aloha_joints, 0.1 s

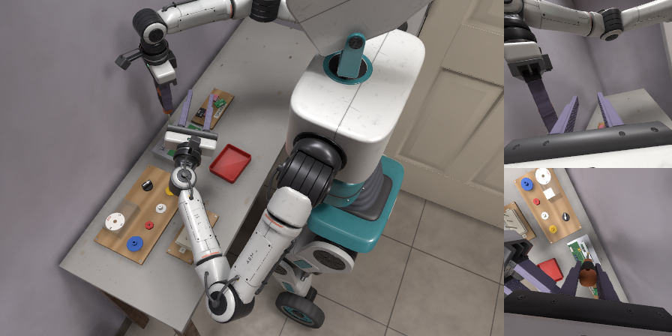R joints 97 -10 -85 50 90 -96 4, 526 83 994, 5 0 -100, 83 -55 4, 33. L joints 9 49 -26 122 -55 28 -85, 430 46 1018, 37 -93 5, -91 -37 -20, 46. Torso joints 348. Base. Camera -59 656 1887, 25 -47 -85, -88 -47 -1
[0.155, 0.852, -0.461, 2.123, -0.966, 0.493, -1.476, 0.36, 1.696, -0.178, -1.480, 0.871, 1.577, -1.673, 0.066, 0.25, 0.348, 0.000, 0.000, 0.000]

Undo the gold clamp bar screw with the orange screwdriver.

[0.157, 0.854, -0.462, 2.124, -0.967, 0.492, -1.473, 0.36, 1.695, -0.179, -1.476, 0.862, 1.577, -1.676, 0.584, 0.00, 0.347, 0.000, 0.000, 0.000]
